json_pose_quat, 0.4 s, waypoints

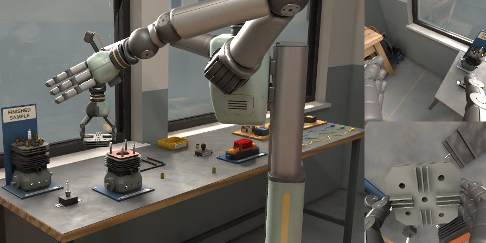R 618 -210 169, 1 0 -100, -96 -29 -1, 106, tips 0 -63 145, 23 61 147, 0 61 147, -23 61 147. L 470 421 469, 86 -7 -50, -8 -100 0, 126, tips 0 76 145, 23 -74 147, 0 -74 147, -23 -74 147. Base. Camera -22 1624 661, 16 -96 -22, -99 -16 1
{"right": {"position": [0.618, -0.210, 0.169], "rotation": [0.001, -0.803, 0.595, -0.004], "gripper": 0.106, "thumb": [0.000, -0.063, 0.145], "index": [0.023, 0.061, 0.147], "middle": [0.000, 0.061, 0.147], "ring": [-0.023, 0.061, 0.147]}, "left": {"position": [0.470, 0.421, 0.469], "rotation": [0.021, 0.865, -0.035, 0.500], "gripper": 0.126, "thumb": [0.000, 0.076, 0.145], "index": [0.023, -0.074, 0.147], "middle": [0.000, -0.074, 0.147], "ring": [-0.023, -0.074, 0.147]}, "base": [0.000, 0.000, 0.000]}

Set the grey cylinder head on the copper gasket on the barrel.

{"right": {"position": [0.596, -0.197, 0.204], "rotation": [0.002, -0.925, 0.381, -0.002], "gripper": 0.091, "thumb": [0.000, -0.034, 0.146], "index": [0.023, 0.044, 0.148], "middle": [0.000, 0.047, 0.148], "ring": [-0.023, 0.045, 0.148]}, "left": {"position": [0.470, 0.422, 0.469]}}
